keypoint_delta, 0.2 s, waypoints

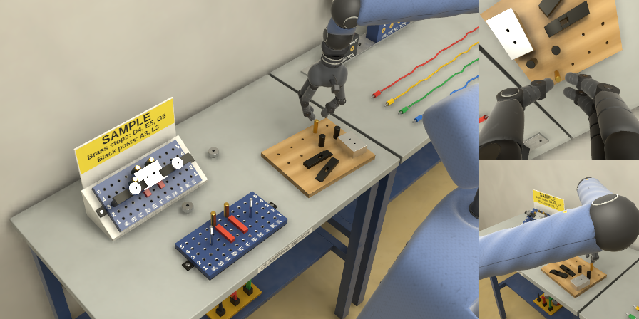R 239 1194 1437, -11 99 1, -99 -10 -11, 19, tips 0 -21 177, 15 20 178, -15 20 178. Base. Camera 2155, 1 70 72, 100 -1 0

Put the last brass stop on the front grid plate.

R501505506508500494499500493t500500500i500500500m500500500 B500500500
